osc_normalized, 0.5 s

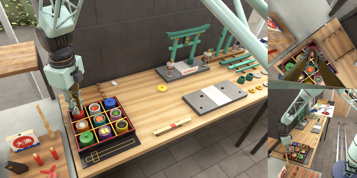R 338 -827 878, -1 0 -100, -70 -71 0, 13. Base. Camera 349 -229 1468, -33 -68 -66, -90 43 1

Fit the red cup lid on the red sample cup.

[-0.003, 0.002, -0.001, 0.000, 0.000, 0.000, 0.68, 0.000, 0.000, 0.000]
